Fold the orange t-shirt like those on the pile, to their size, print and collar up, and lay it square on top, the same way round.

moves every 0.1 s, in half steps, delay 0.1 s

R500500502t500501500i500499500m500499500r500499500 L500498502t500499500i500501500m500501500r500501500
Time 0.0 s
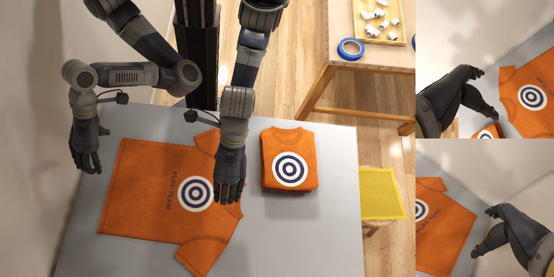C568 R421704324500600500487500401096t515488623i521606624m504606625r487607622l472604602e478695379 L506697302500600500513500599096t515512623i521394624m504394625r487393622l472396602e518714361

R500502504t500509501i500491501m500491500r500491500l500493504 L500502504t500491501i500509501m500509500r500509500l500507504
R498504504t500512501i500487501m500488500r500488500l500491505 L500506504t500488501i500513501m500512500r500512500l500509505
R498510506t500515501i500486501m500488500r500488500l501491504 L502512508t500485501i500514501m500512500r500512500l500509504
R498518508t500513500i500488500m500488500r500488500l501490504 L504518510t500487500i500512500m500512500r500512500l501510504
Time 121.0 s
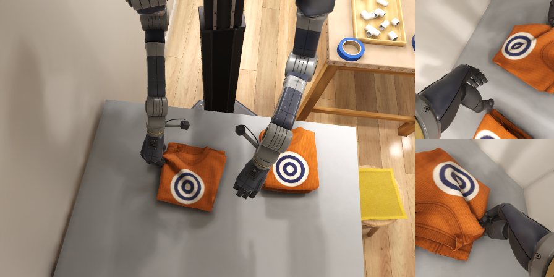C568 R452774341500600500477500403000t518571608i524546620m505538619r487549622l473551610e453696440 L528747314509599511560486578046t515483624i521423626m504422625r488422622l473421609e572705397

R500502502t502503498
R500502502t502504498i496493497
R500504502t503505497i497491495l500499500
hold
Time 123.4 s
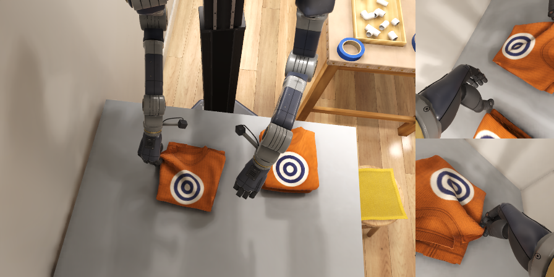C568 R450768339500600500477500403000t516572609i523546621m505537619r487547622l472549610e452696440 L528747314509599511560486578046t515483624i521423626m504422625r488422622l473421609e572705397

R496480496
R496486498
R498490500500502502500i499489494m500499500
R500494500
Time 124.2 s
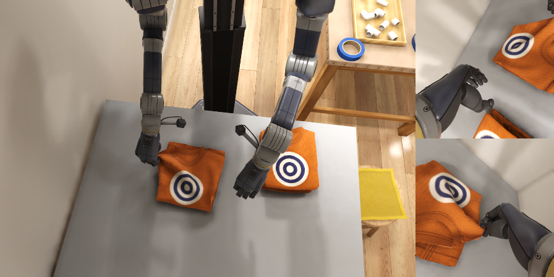C568 R449765338500600500476500403000t515573609i521546621m505536619r487547622l472549610e452696441 L528747314509599511560486578046t515483624i521423626m504422625r488422622l473421609e572705397

Ri498490494
Ri500489494
hold
Ri498491495
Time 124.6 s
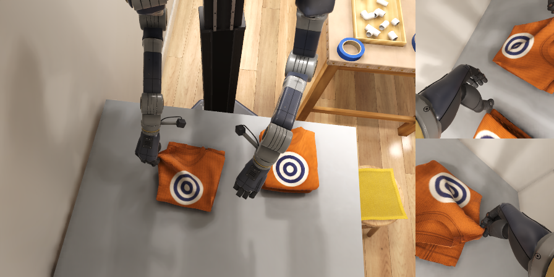C568 R449765338500600500476500403000t514573609i521546621m505536619r487547622l472549610e452696441 L528747314509599511560486578046t515483624i521423626m504422625r488422622l473421609e572705397

Ri499490495
hold
hold
Ri500489494
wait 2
R500496502 L500498504
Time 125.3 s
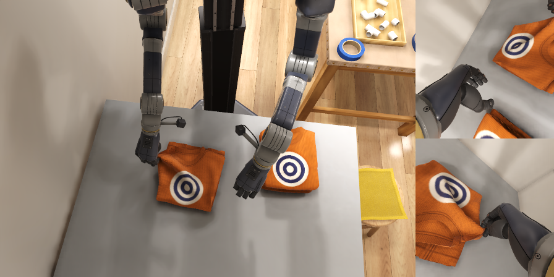C568 R449765338500600500476500403000t514573608i520546621m505536619r487547622l472549610e452696441 L528747314509599511560486578046t515483624i521423626m504422625r488422622l473421609e572705397

R500492500 L498498508500502500500
R498490498 L493500514500504502500
R498486496500502500500 L491500518498506502500
R496482496 L489498522498506500500
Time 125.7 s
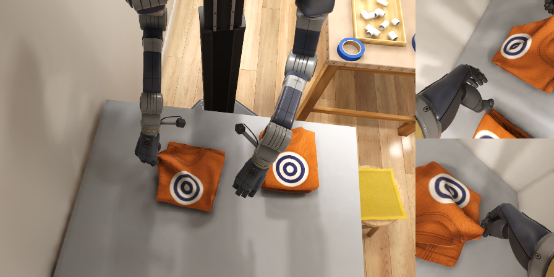C568 R449763338500600500476500403000t514573608i520546621m505536619r487547622l472549610e452696440 L527747316508599511562487577046t515483624i521423626m504422625r488422622l473421609e571706399

R496478494500502500500 L487500525500508502500
R494474492500504500500 L481500529500510502500
R494470490500504500500 L479500533498510502500
R493468488500504500500 L474502539498512502500
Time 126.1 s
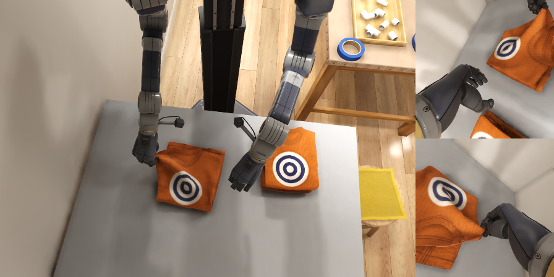C568 R448758336500600500474500404000t514573608i520546621m505536619r487547622l472549610e452697439 L523747321508599510567488573046t515483624i521423626m504422625r488422622l473421609e570707404

R491466484500504500500 L470502541500512502500
R489466479500504500500 L466502541500514502500
R489466477500504500500 L464502540498514502500
R487468477500504500500 L462504538498514502500
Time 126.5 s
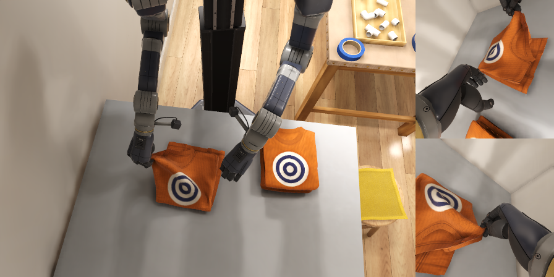C568 R446751332500600500471500404000t514573608i520546621m505536619r487547622l473549610e454700434 L516748330507599508575489566046t515483624i521423626m504422625r488422622l473421609e569707409

R487468473500504500500 L460504538500516502500
R485468471500506502500 L458504534500516504500
R485470469500506502500 L455506532498516504500
R483472467500506500500 L453508530498516504500
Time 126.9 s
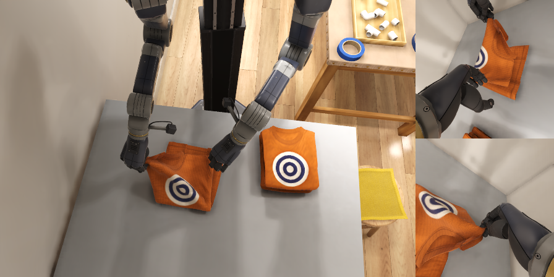C568 R442744325499600500467500406000t514573608i520546621m505536619r487547622l472549610e456703426 L507749337506600506582492557046t515483624i521423626m504422625r488422622l473421609e569707410

R484474465500504500500 L453510530498516502500
R484476465500504500500 L451510528498516502500
R484480465500506500500 L451512526498516504500
R482484463500506500500 L449514524498516504500
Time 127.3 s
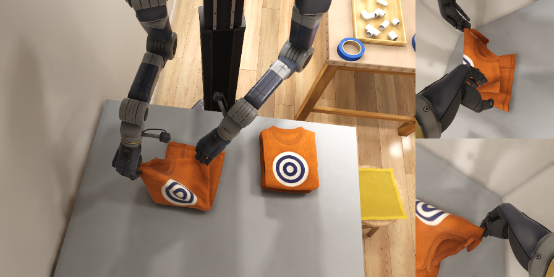C568 R438739317500600500464500407000t514573608i520546621m505536619r487547622l472549610e460706415 L496751343505600504589494546046t515483624i521423626m504422625r488422622l473421609e569707407

R482490463498506500500 L451516524500516504500
R482496465 L453516522500516504500
R480500465500504502500 L453518520498516504500
R478502465500506502500 L453520518498514502500
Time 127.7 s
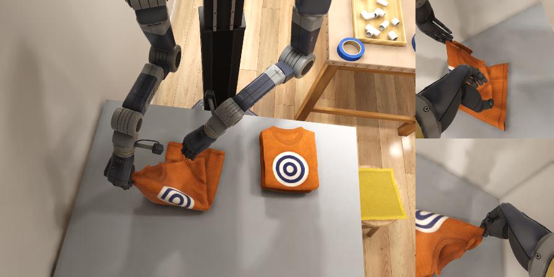C568 R434737308500600500460500408000t514573608i520546621m505536619r487547622l472549610e463707404 L484755348503600503594496534046t515483624i521423626m504422625r488422622l473421609e569706400

R479504467500504500500 L457522516498514502500
R481506469500504500500 L463524512498514504500
R481508473498504500500 L467526513498512504500
R483510475498504500500 L469526511500510502500
